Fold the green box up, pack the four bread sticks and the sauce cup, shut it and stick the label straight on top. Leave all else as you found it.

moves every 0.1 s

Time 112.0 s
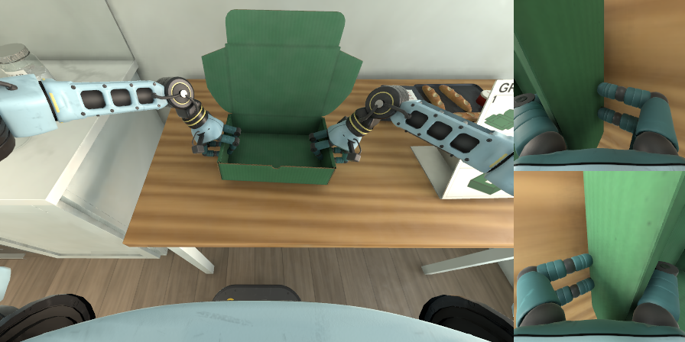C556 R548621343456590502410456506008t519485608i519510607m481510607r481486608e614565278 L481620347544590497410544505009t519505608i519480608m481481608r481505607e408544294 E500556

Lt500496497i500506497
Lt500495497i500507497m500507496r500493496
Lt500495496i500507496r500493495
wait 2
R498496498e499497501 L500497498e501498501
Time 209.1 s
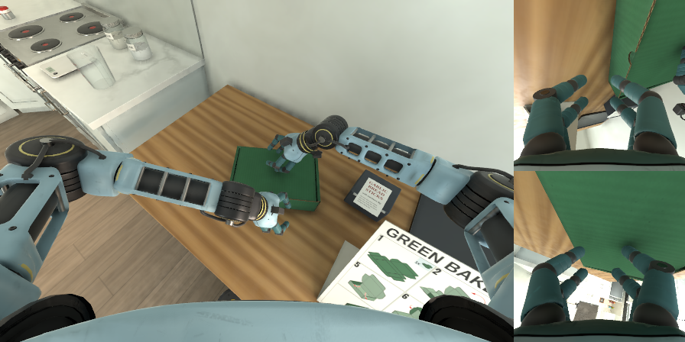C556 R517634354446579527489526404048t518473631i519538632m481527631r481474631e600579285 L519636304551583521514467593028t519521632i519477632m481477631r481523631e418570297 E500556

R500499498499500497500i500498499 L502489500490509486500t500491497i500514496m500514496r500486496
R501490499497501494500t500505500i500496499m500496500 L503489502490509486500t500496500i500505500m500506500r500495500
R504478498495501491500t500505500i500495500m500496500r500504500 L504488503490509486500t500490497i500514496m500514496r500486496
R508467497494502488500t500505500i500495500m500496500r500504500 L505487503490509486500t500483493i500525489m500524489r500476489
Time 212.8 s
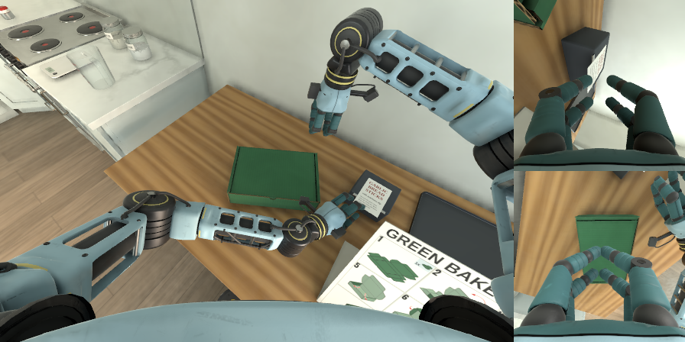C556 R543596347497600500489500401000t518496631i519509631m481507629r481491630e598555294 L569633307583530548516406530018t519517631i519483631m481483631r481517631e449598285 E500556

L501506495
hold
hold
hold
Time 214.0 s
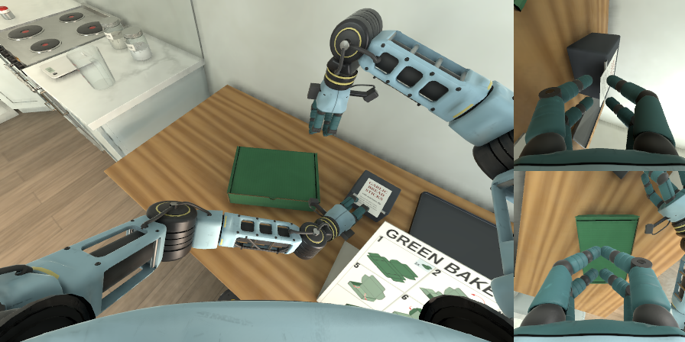C556 R543596347497600500489500401000t518496631i519509631m481507629r481491630e598555294 L576642311579533552523406526018t519517631i519483631m481483631r481517631e459599281 E500556

L514502509
L511500507
L508500505
hold
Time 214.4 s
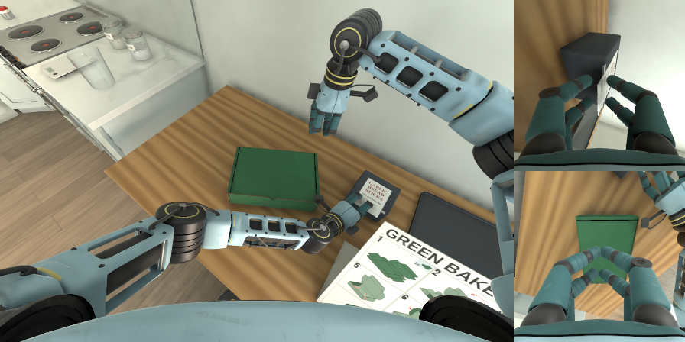C556 R543596347497600500489500401000t518496631i519509631m481507629r481491630e598555294 L580642314579533552523406526018t519517631i519483631m481483631r481517631e464598280 E500556

hold
hold
Ri500497499 Lt500495500i500505500m500505500r500495500
Rt500501499
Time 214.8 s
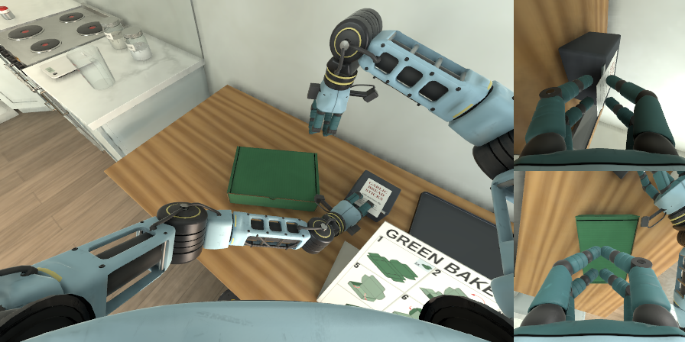C556 R543596347497600500489500401000t518496631i519509631m481507629r481491630e598555294 L581642314579533552523406526014t519515631i519485631m481485631r481516631e465598279 E500556

Lt500495500m500505500
Ri500497498 Lt500495500i500505500m500505500r500495500
Rt500502499 Lt500495500i500505500m500505500r500495500
Lt500499500i500505500m500505500
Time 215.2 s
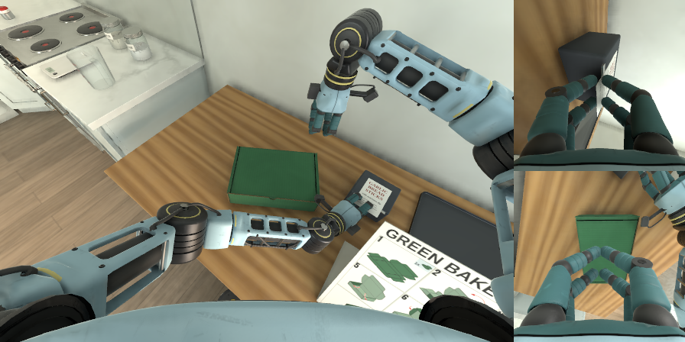C556 R543596347497600500489500401000t518495630i519509630m481507629r481491630e598555294 L581642314579533552523406526004t519510631i519490631m481491631r481510631e465598279 E500556

Ri500497499 L499499499t500501500i500505500m500505500r500495500
Li500505500m500505500r500495500
Lt500498500i500501500m500501500r500499500
Lt500494498i500504498m500506497r500495498
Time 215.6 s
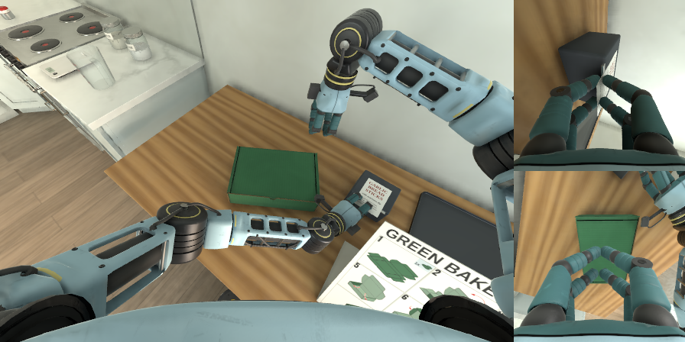C556 R543596347497600500489500401000t518495630i519509630m481507629r481491630e598555294 L581642314579533552523406526001t519511632i519494631m481493632r481508631e465598279 E500556

Lt500492497i500508496m500510495r500491495
Ri500496499 Lm500510495
hold
L499497499i500505497
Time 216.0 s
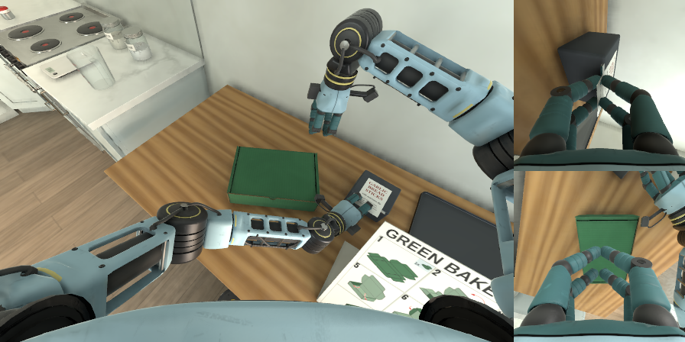C556 R543596347497600500489500401000t518495630i519509631m481507629r481491630e598555294 L581642314579533552523406526000t519509631i519496630m481494631r481507630e465598279 E500556

L499494499
L499488499
L498484499
L498478498
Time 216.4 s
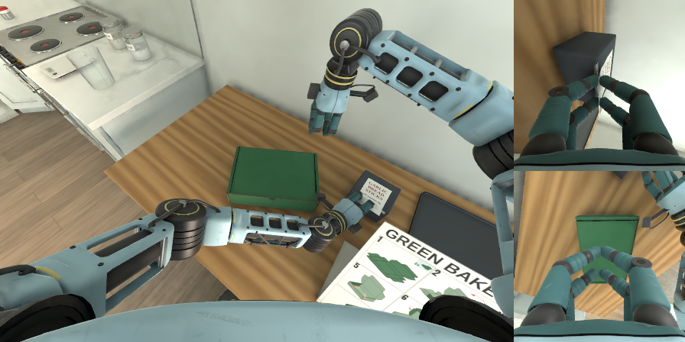C556 R543596347497600500489500401000t518495630i519508631m481507629r481491630e597555294 L580639314579534552523406526000t519506630i519491631m481494631r481507630e464597281 E500556

L498473498t500497499i500509496
L498467498
L498463497
L497456497
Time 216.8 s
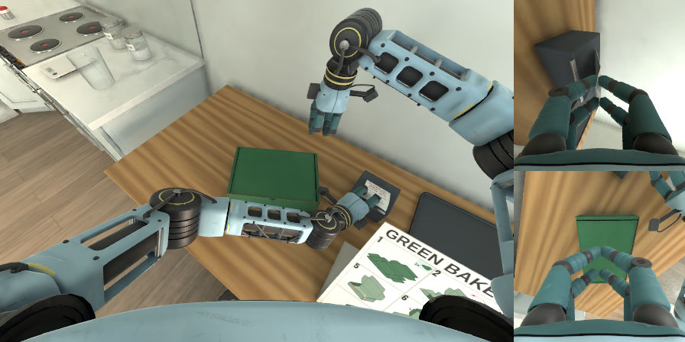C556 R543596347497600500489500401000t518495630i519508631m481507629r481491630e598555294 L580629314579533552523406526000t519506630i519493631m481494631r481507630e463594285 E500556

L495458500501499500500t500498499i500507497
L484460506502496499500i500505497
L469464512503492499500
L452474517504487498500
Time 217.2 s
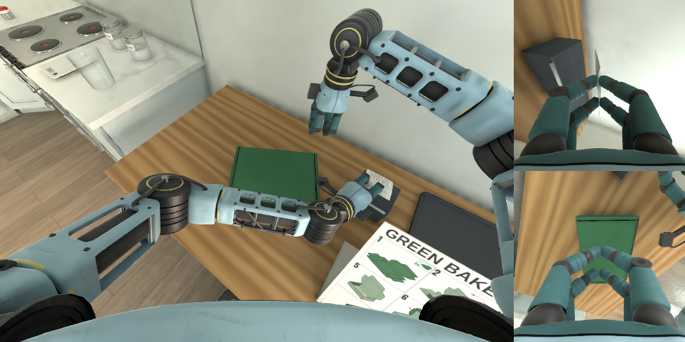C556 R543596347497600500489500401000t518495630i519508631m481507629r481491630e597555294 L575617316576532556521406525000t519506629i519493631m481494631r481507630e458589290 E500556

L440485520505484497500
L433495522506482497500
L430501523507481497500
L430505523507481497500
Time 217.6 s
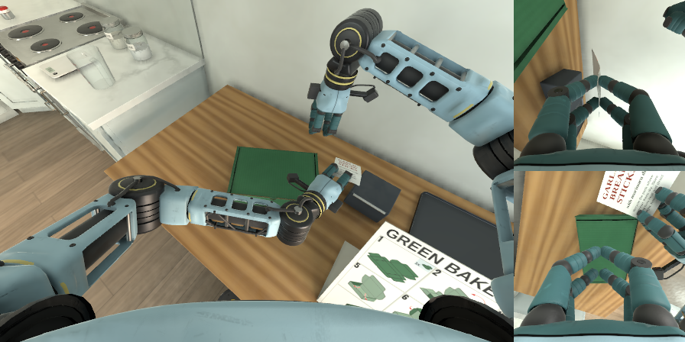C556 R543596347497600500489500401000t518495630i519508631m481507629r481491630e598555294 L555615324565526571514404523000t519506629i519493631m481494631r481507630e445591291 E500556

R500501499 L429507522506481497500
R500508499 L429509521506482497500
R500518500 L429510520506482497500
R500530501 L431511519506483497500t500497498i500505498
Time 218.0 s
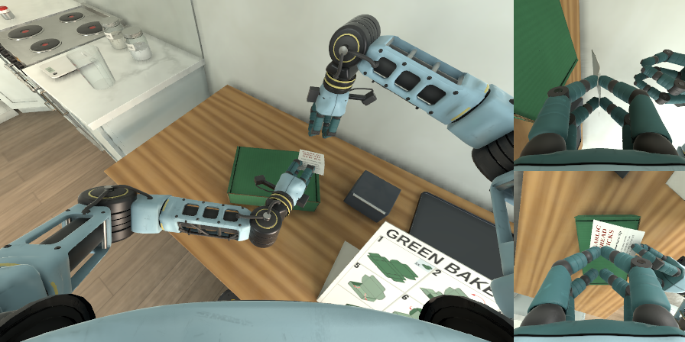C556 R543600347497600500489500401000t518495630i519508631m481507629r481491630e598556294 L533617331551520584507402519000t519505629i519492631m481494631r481507630e431594287 E500556

R501541502 L435511518506483497500e465503487
R501548502 L445510515505486498500
R502551502501501500500 L456508511504488498500
R502546501 L472505506503492499500
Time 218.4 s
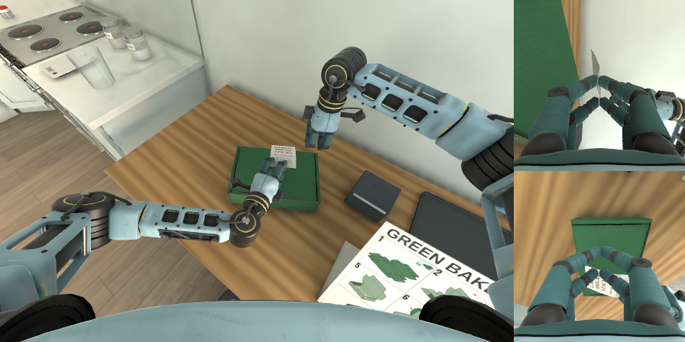C556 R544614349497600500489500401000t518495630i519508631m481507629r481491630e598561293 L516620336539515591502401515000t519505629i519492631m481494631r481507630e421594283 E500556

R502537501 L484503503
R501524500
hold
L499500499
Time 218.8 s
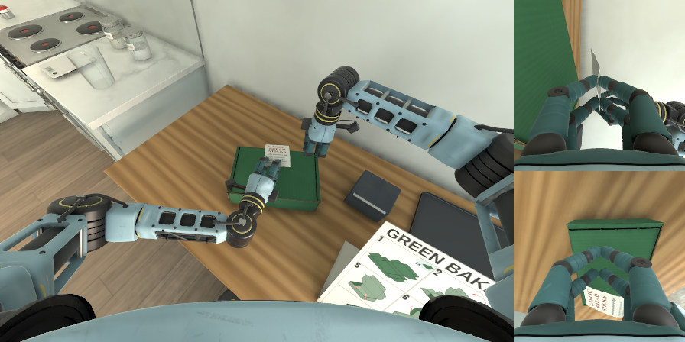C556 R544622349497600501489500401000t518495630i519508631m481507629r481491630e598565292 L513620336536513592502401514000t519505629i519492631m481494631r481507630e419595282 E500556

R499501499500500500500
hold
hold
L499507498499502500500
R498500499 L498514497498503500500
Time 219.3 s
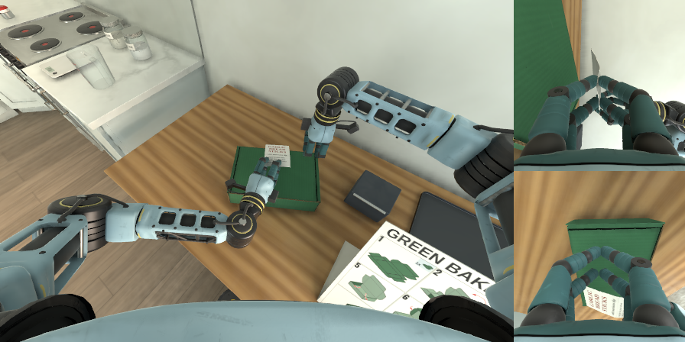C556 R544622349497600501489500401000t518495630i519508631m481507629r481491630e598565292 L513621336536514592502401514000t519505629i519492631m481494631r481507630e419595282 E500556

R491502501499500500500 L498520496495503500500
R482505504498500501500 L499521496493502501500m500509495r500491495
R471509507497500501500 L499520497491501501500
R464512510496500501500 L499517499489500502500
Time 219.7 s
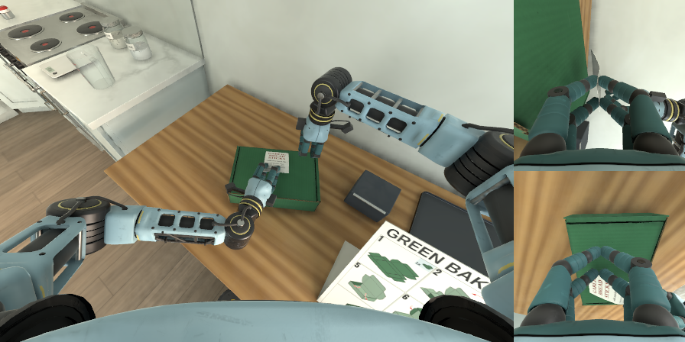C556 R540624350496600499489498401000t518495630i519508631m481507629r481491630e594566295 L513627336539520590503402520000t519505629i519492631m481495630r481507630e418595281 E500556

R462513511496500500500 L499514499487500502500
R463512510497500500500 L500511499485500502500
R468510508498500500500 L500508499485500502500
R474507506498500501500 L500505499485500502500
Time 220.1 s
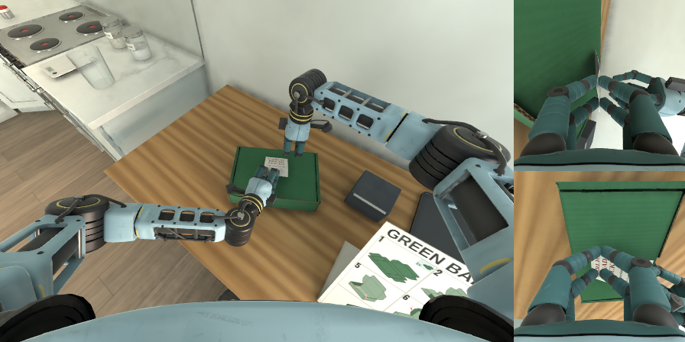C556 R528628354496600494489494401000t518495630i519508631m481507629r481491630e581567299 L513632335538533586505406534000t519505629i519492631m481495630r481507630e418594281 E500556

R484505503 L500503499489501502500
R491502501
hold
L500499499499500500500
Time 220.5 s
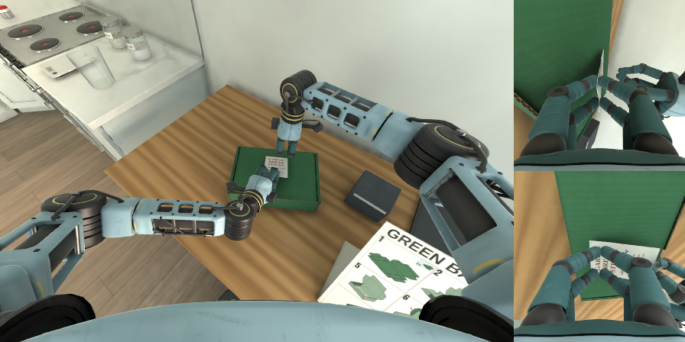C556 R524629355495600493489492401000t518495630i519508631m481507629r481491630e577568300 L513633335538542582506410543000t519505629i519492631m481495630r481507630e418593283 E500556

hold
hold
Ri500497499
L500500499
Ri500497498
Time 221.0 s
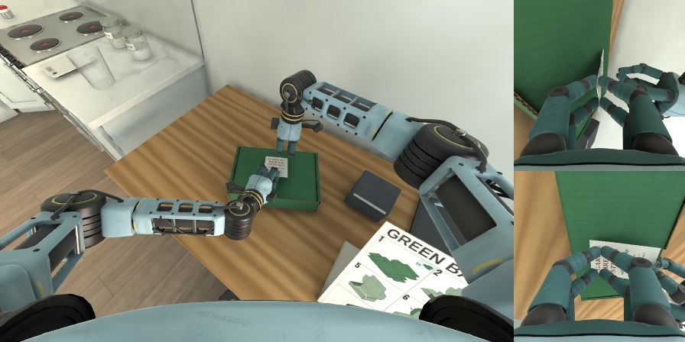C556 R524629355495600493489493401000t518495630i519509631m481507629r481491630e576568300 L513633335538542582506410543000t519505629i519492631m481495630r481507630e418593283 E500556

R501499498
hold
hold
Ri500497499
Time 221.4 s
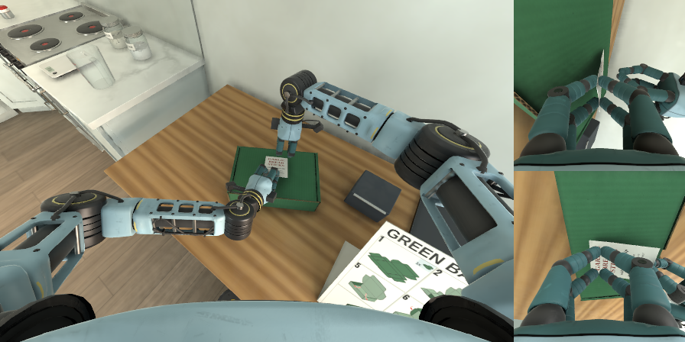C556 R524629355495600493489493401000t518495630i519509630m481507629r481491630e577568300 L513633335538542582506410543000t519505629i519492631m481495630r481507630e418593283 E500556

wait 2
R490507499
R482516498
R481523496
R486524494
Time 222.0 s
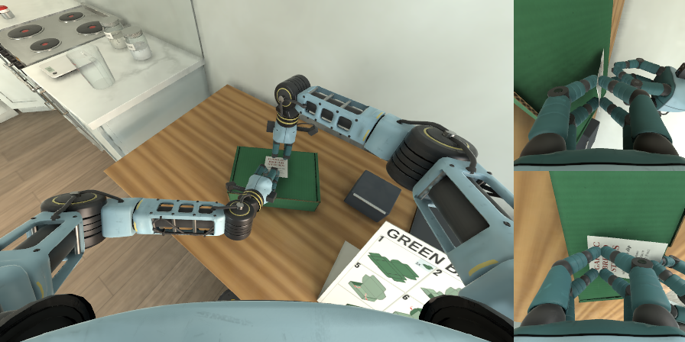C556 R520633354495600493489492401000t518495630i519509630m481507629r481491630e573569301 L513633335538542582506410543000t519505629i519492631m481495630r481507630e418593283 E500556

R492520494
R497515496
R499510497
R500508498i500496499
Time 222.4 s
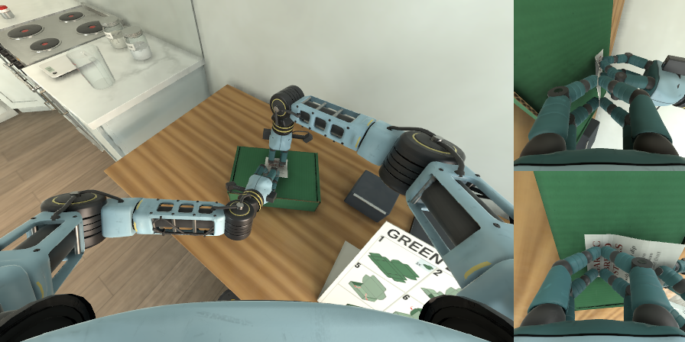C556 R518638353495600493489493401000t518496630i519509630m481507629r481491630e571572300 L513633335538542582506410543000t519505629i519492631m481494630r481507630e418593283 E500556

Rt500505498i500490496m500494497r500507497
Rt500514492i500476486m500480488r500521488
Rt500522485i500465474m500469478r500531478
R500504498500500500500t500522485i500465473m500470478
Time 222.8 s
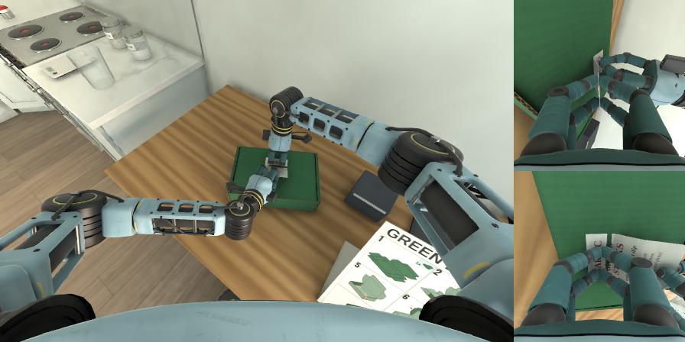C556 R518639354496600493489493401000t519498629i519507630m481504628r481494628e571572300 L513633336538542582506410543000t519505629i519492631m481495630r481507630e418593283 E500556

Ri500465474m500471479
Rt500497502i500500501m500502503r500498503
Ri500499501r500499503
Rt500498503m500501503
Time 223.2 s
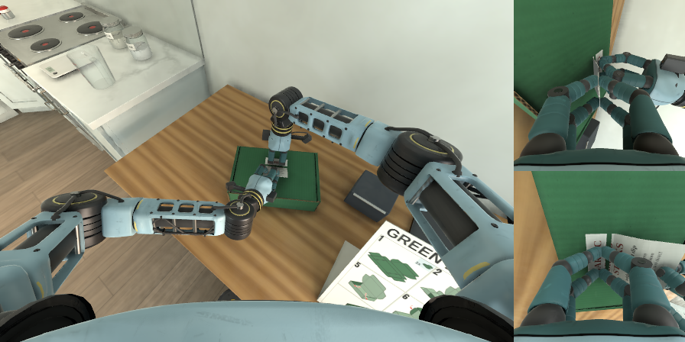C556 R518639354496600493489493401000t519497629i519509630m481506630r481493630e571572301 L513633336538542582506410543000t519505629i519492631m481494630r481507630e418593283 E500556

Rt500499502i500497501m500498501r500502501
Ri500495500r500503500
R501505499t500503499i500491497m500491496r500507497 Lt500498499i500504499m500507497r500493497
Rt500513493i500476487m500476486r500522487 Lt500499500i500501500m500503499r500498499
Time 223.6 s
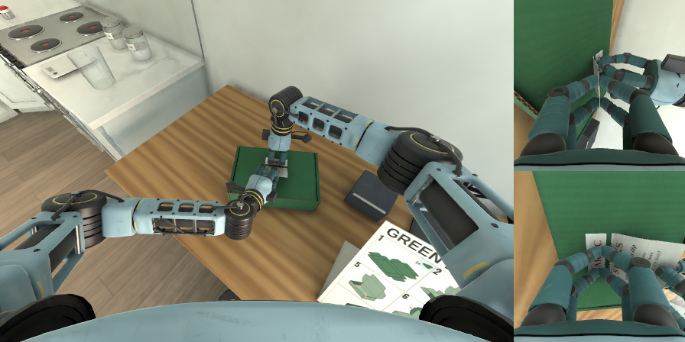C556 R518639354496600493489493401000t519497630i519509632m481506632r481493631e571572301 L513633336538542582506410543000t519505629i519492631m481494630r481507630e418593283 E500556

Rt500522486i500465475m500465474r500534475 Lt500501500i500499500m500499500r500501500
Rt500524484i500462471m500464471r500536472 Lt500503500i500497500m500497500r500503500
Ri500463472 Lt500505500i500495500m500495500r500505500
Lt500512501i500489499m500487500r500510500
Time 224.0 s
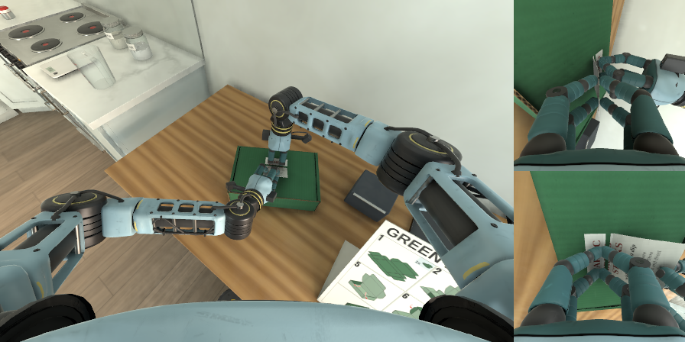C556 R518639354496600493488493401000t519498629i519507631m481504631r481495630e570572301 L513633336538542582506410543002t519508629i519489631m481492630r481509630e418593284 E500556

Rt500522485 Lt500510502i500491500m500485500r500510501
Lt500508502m500485500
Lm500489500
hold
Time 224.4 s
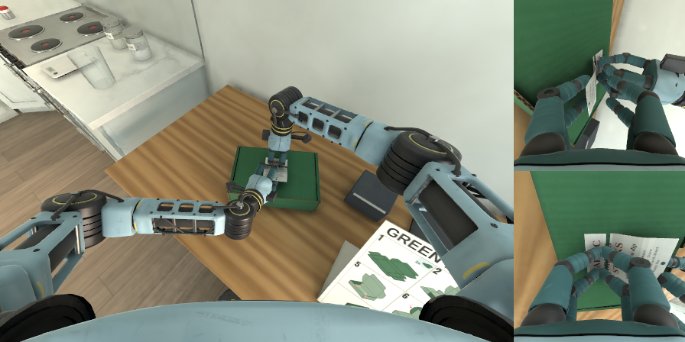C556 R518639354496600493488492401000t519498629i519508631m481504631r481495630e570572301 L513633336538542582506410543021t519519631i519481631m481476630r481518631e418593284 E500556

hold
Lm500500501
Rt500517489i500470480m500471479r500528480 Lm500502501
Rt500511493i500478487m500479486r500520487 Lm500504501
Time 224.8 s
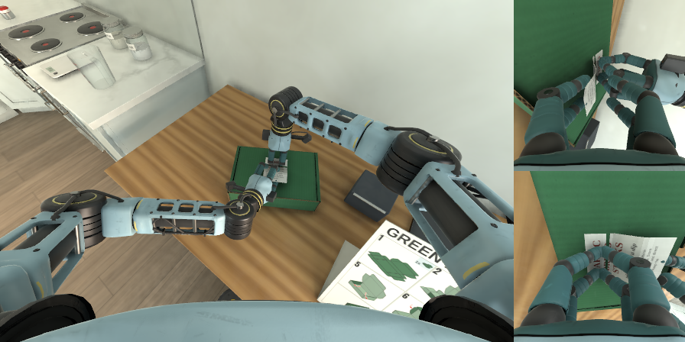C556 R518639354496600493488492401000t519498629i519508631m481504631r481495630e570572301 L513633336538542582506410543022t519519631i519481631m481474631r481519631e418593284 E500556

Rt500504497i500488493m500489493r500511494 Lm500504500
Rt500498500i500498498m500498498r500501498 L500499499m500504500
Rt500503498i500491496m500491495r500508496 L499499497m500504500
Rt500513493i500476486m500476485r500522486 L499498496m500504500
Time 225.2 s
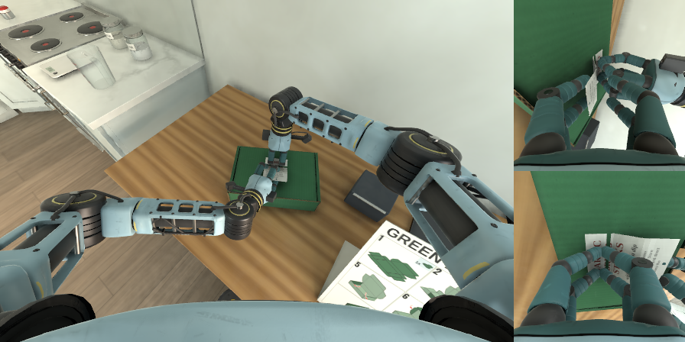C556 R518639354496600493489493401000t519497629i519509630m481506630r481494630e570572301 L513633336538542582506410543022t519519631i519481631m481478631r481519631e418593283 E500556

Rt500521486i500465475m500465473r500533475 L498498495
Rt500522486i500464474m500465473r500534474 L497497495
L497497494
Ri500464474 L497496493m500503499
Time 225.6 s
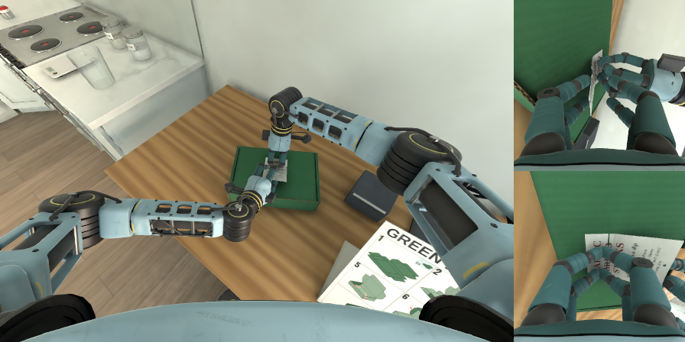C556 R518639353496600493488492401000t519499628i519508630m481504630r481495629e570572301 L512632334538542582506410543022t519519631i519481631m481478632r481519631e417593283 E500556

Rm500465473 L497496492m500504499
Rt500521487i500463474r500534475 L498496492m500505498
L498496491
L498496492m500505498
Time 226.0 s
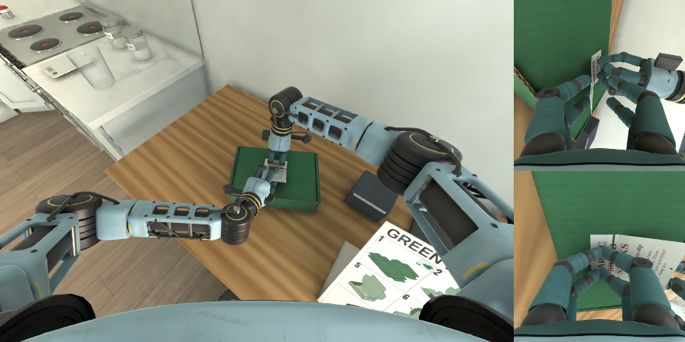C556 R518639353496600493489493401000t519499628i519508630m481505630r481495629e571572301 L511631333538542583506410543022t519519631i519481631m481480632r481519631e416593282 E500556

Rt500516490i500470481m500471480r500527481 L497496492m500504498
Rt500510494i500479488m500480487r500519488 L496496492
Rt500504498i500488495m500489494r500510495 L496495490m500504498
Rt500498501i500498499m500498499r500500499 L495494487m500505497
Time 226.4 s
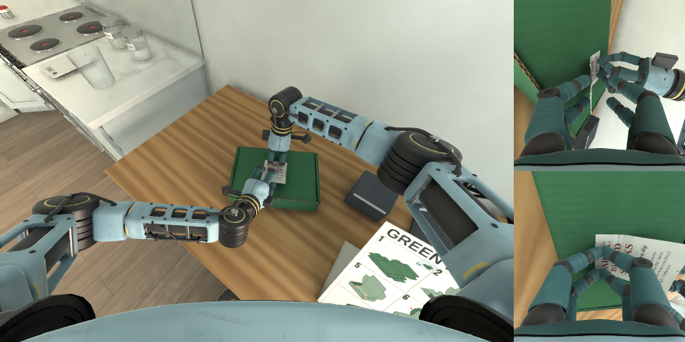C556 R518639353496600493489492401000t519498629i519508630m481505630r481495629e570572300 L510630331537542583506410543022t519519631i519481631m481479632r481519631e415593281 E500556

Rt500498501m500498499 L495493486
Rt500508496i500484492m500484491r500515492 L496495489
Rt500518489i500471481m500471479r500529480
Rt500522485i500465474m500466472r500534474
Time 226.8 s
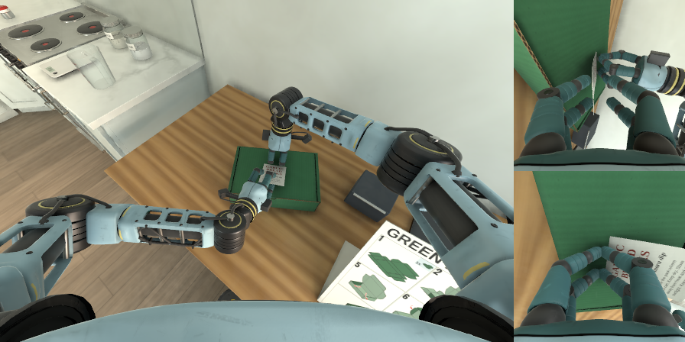C556 R518639354496600493489493401000t519497628i519508629m481505630r481494629e571572301 L509629328538542582506410543022t519519631i519481631m481483629r481519631e413593281 E500556

Rt500521486i500465474m500466473
Ri500465475r500533475 Lm500499501
Rt500521487m500466474r500534475
Lm500498501
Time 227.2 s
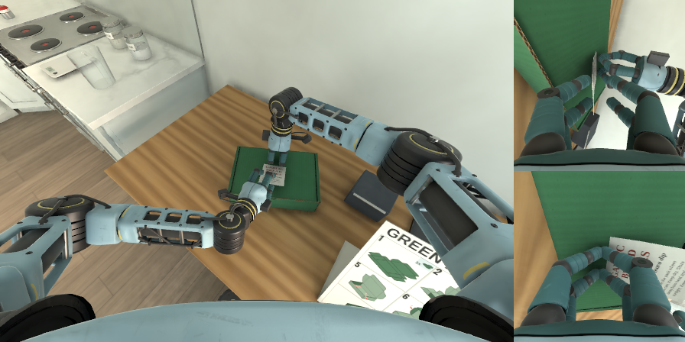C556 R518639354496600493489493401000t519498628i519507629m481504629r481495629e571572301 L509629327538542582506410543022t519519631i519481631m481483630r481519631e413593281 E500556

Ri500465475 Lm500498501
Rt500522487i500464475m500465473r500534475 L501500500m500498501
L502500500m500498501
Lm500498501
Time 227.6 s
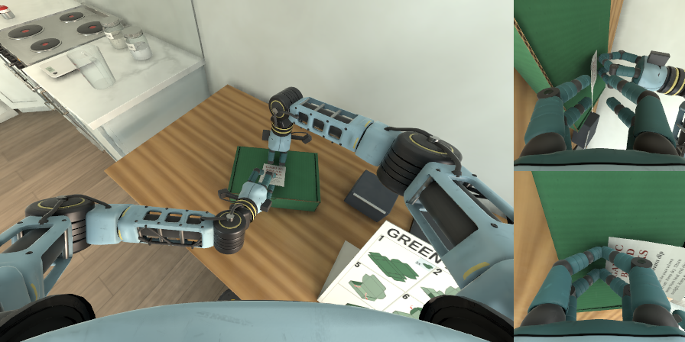C556 R518639354496600493489493401000t519498629i519507630m481505630r481495629e571572301 L509629328538542582506410543022t519519631i519481631m481481631r481519631e413593281 E500556

Rt500522486i500464474
Rm500464473r500534474
hold
hold
